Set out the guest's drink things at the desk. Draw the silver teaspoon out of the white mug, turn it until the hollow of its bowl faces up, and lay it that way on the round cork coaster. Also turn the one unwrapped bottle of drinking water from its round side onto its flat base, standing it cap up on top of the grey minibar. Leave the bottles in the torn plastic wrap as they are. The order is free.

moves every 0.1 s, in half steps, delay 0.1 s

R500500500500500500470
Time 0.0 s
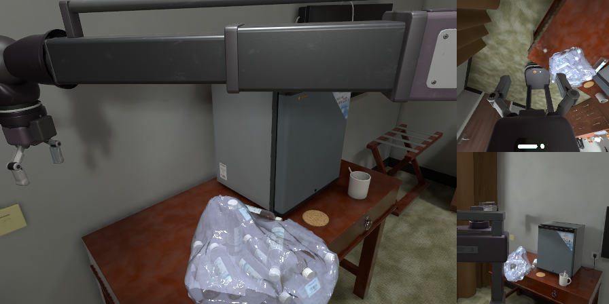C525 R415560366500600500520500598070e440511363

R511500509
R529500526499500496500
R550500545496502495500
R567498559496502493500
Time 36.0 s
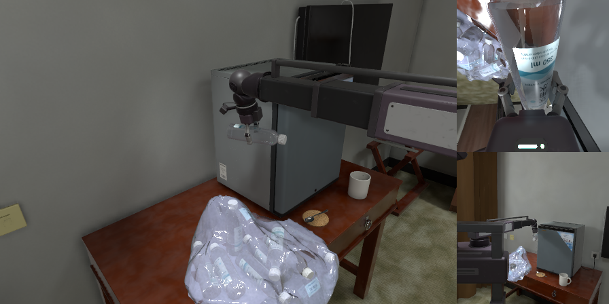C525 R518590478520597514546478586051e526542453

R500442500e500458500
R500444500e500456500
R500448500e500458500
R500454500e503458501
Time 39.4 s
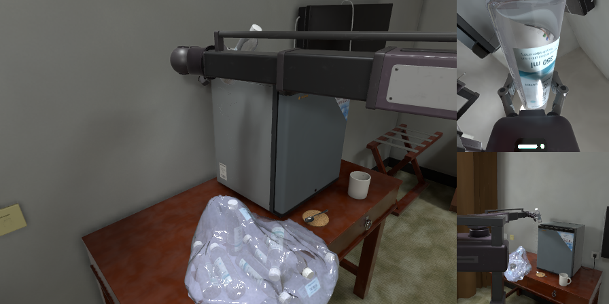C525 R510527489584501555455444570051e490526448

R515446541499502465500
R525454551493504464500
R533464559487506466500
R545478568480508471500
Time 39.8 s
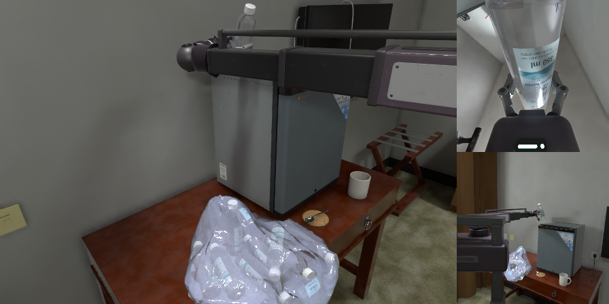C525 R514516499583480553444460573051e494526459

R557492574474510477500
R564506576470508484500
R567516573468506491500
R561522560472506496500
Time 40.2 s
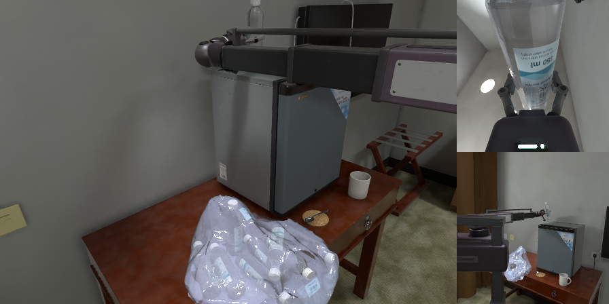C525 R527515516583478552445486582051e506526474

R550524545477504501500
R535520531482502504500
R521512519489502504500
R509506508
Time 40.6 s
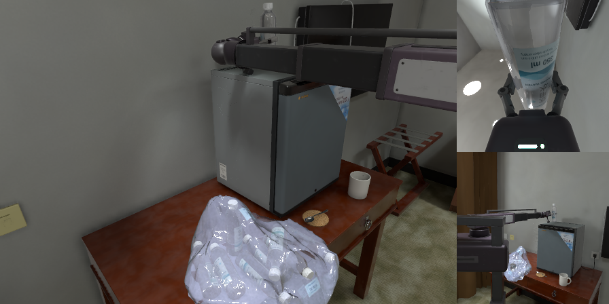C525 R537520525584487552447499585051e513526481

hold
hold
R501498497
hold
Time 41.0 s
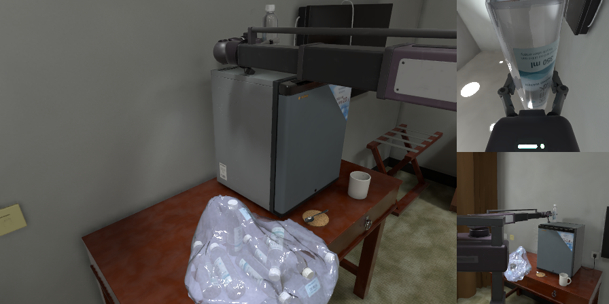C525 R538520526584488552447500585051e513526481

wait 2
R500500500
R500502500
R500504500
R500504500
R500506500
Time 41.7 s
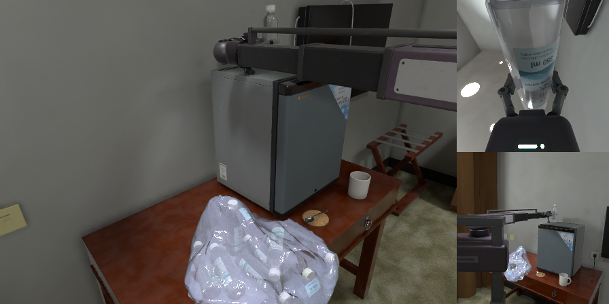C525 R538521526585488552447500585051e513527481

R500506500
R501508497e500510500
R501508497e500510500
R500508500e500510500
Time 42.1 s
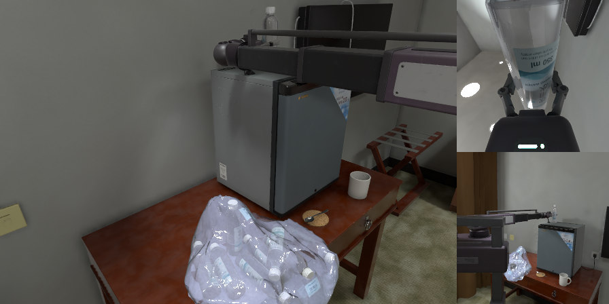C525 R538523526585488552448500585051e513529481

R500508500e498510501
R500510500e500510500
R500508500e500510500
R500508500e500510500
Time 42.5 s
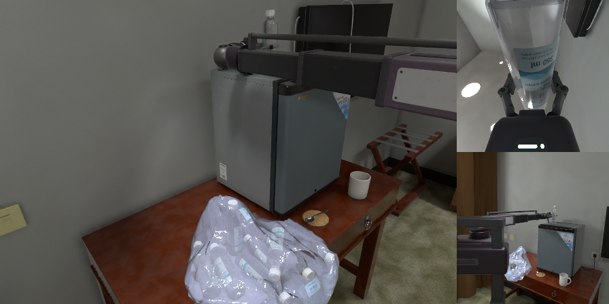C525 R538525526584488552447500585051e513531481

R502508499e500510500
R500498500e500498500
hold
hold
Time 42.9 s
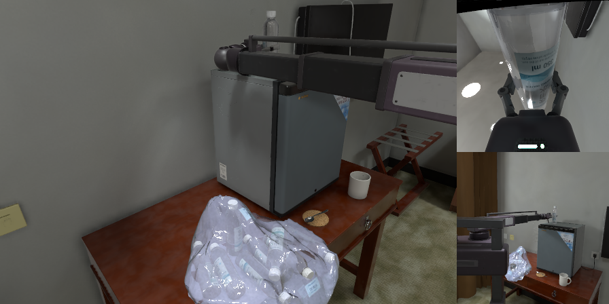C525 R538525526584488552447500585051e513531482

hold
hold
R500500500500500500519
hold
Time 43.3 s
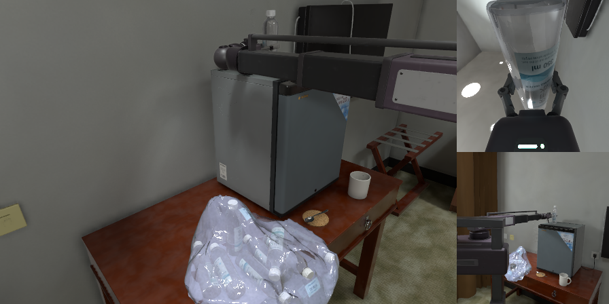C525 R538525526584488552447500585051e513531481

hold
hold
hold
hold
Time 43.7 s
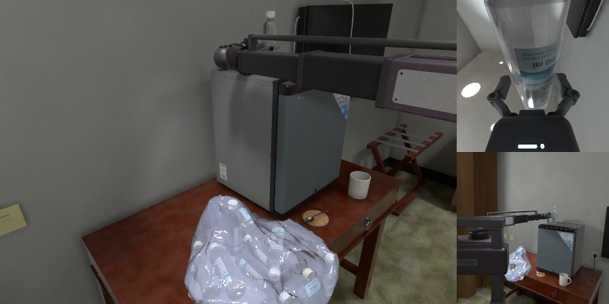C525 R538525526585488552448500585070e513531481

R494500495
R482500489
R467500481
R451500471
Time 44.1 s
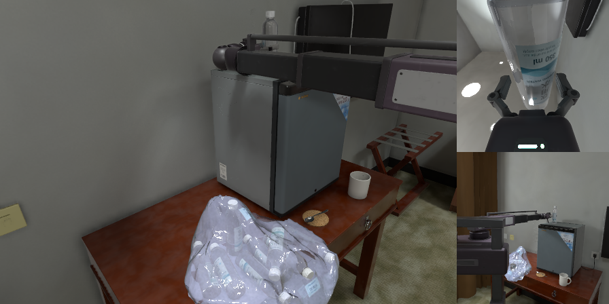C525 R535525524584488552447500585070e510531480

R435500460
R424500453
R427500454
R445500465
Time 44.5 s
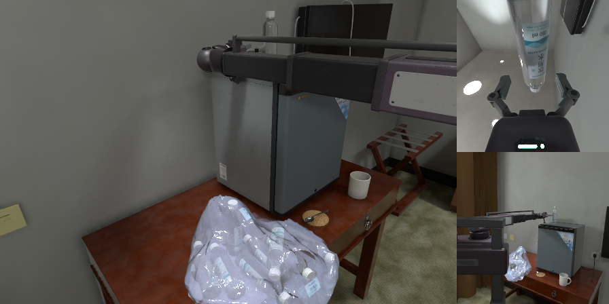C525 R520525515584488552447500585070e496531471

R469500481
R487500493
R497500499
hold
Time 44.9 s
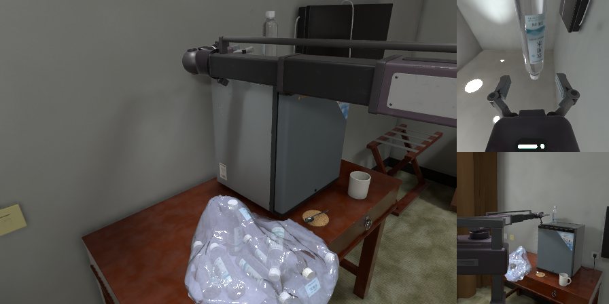C525 R514525511585488552448500585070e492531469

hold
hold
hold
hold
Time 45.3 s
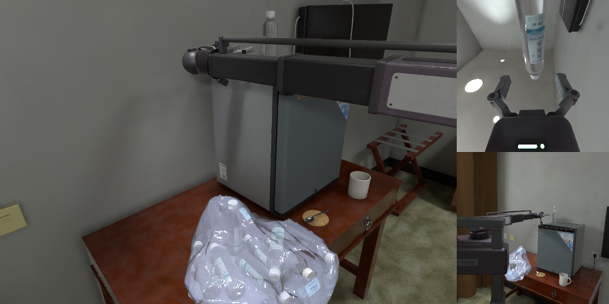C525 R514525511585488552448500585070e492531469

hold
hold
hold
hold
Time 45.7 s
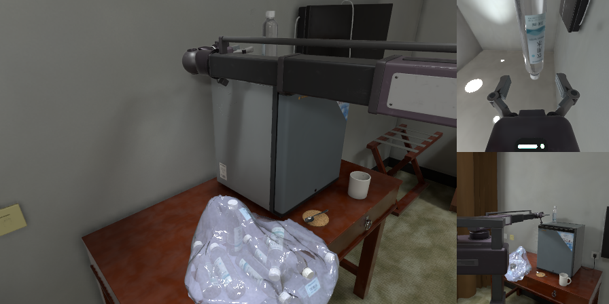C525 R514525511585488552448500585070e492531469

done
